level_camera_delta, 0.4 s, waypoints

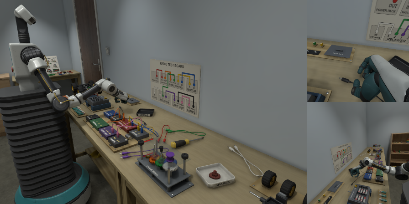R -257 475 1476, -22 85 48, 91 0 42, 8, tips 18 30 107, 18 64 108, 6 43 74, -10 40 67, -22 39 60. Base. Camera 533, -1 31 95, 100 3 0

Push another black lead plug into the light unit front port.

R499515501499500499501t500500500m500500500l500500500 B500500500
